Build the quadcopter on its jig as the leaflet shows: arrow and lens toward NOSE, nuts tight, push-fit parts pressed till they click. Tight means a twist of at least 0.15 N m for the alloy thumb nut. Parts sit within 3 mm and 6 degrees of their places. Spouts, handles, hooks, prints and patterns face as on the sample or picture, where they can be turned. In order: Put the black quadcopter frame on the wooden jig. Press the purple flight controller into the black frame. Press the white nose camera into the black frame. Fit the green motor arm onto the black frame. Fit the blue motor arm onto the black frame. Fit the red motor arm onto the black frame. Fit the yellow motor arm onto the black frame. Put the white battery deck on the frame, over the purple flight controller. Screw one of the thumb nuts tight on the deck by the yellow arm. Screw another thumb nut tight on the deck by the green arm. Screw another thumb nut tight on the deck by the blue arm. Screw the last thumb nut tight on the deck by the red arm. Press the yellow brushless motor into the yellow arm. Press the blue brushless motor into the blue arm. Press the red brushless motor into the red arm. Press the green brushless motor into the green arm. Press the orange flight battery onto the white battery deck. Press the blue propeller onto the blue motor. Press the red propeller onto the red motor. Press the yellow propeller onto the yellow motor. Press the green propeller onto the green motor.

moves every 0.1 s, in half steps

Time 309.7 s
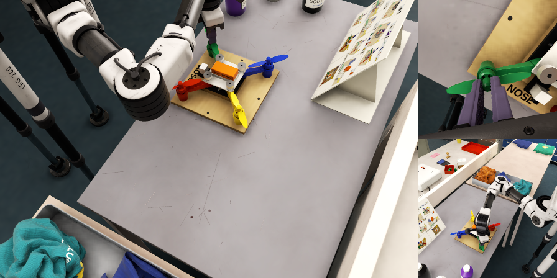C560 R486706446499600500531501405011e457649361

R501520498
R501528498
R501534498
hold
hold
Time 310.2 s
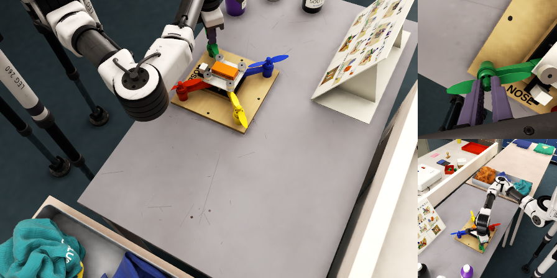C560 R486707446500600501531501405011e457649360

R501518498
R500504500499502502510
R500500500
R500500500500500500500
hold
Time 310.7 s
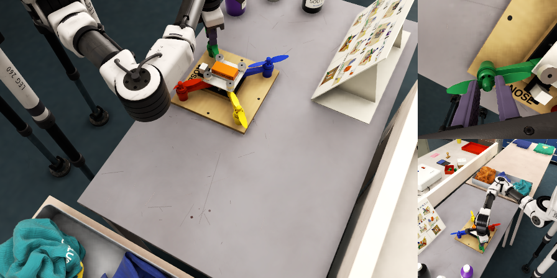C560 R486707446499600500530501405021e457649361

R500498500
R500488500e497486497
R500474500500500500540
R501456498500500500540
R501440494500500500540
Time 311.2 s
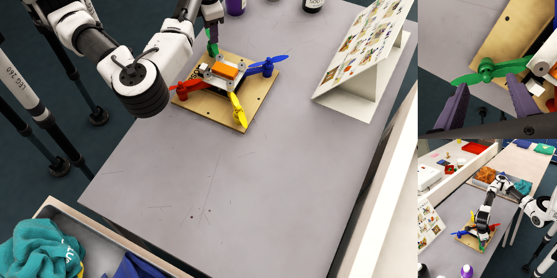C560 R486699446499600500530501405057e457646361

R506426478500500500540
R511418463500500500540
R513422458500500500531e469466481
R513430462e472464485
R510446469e473454492
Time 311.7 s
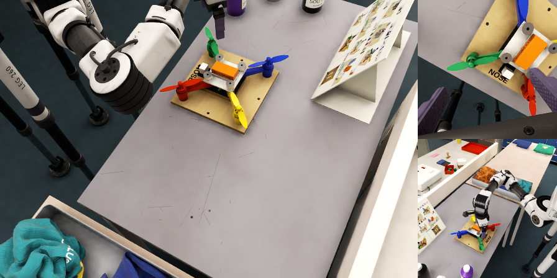C560 R489679437500600501530501405110e451637357

R506460477e472450494
R503478488e483466499
Re494488499
hold
hold
